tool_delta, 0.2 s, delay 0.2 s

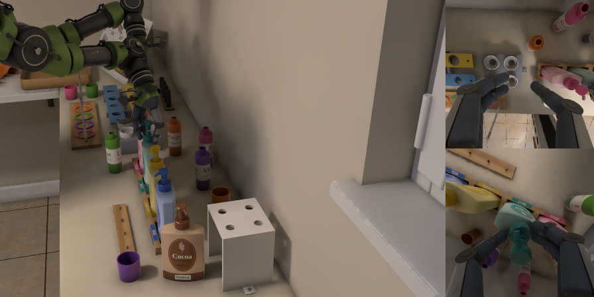R -207 645 1349, 2 99 -14, -69 11 72, 39, tips 0 -29 146, 12 27 146, -12 27 147. L -244 571 1584, 9 100 3, 21 1 -98, 35, tips 0 27 145, 12 -26 146, -12 -26 147. Base. Camera 812, 0 45 89, 100 0 0

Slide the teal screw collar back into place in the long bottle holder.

R500500500500500500485t500509500i500493500m500492500 L500500500500500500501t500500499i500499500m500500500 B500500500
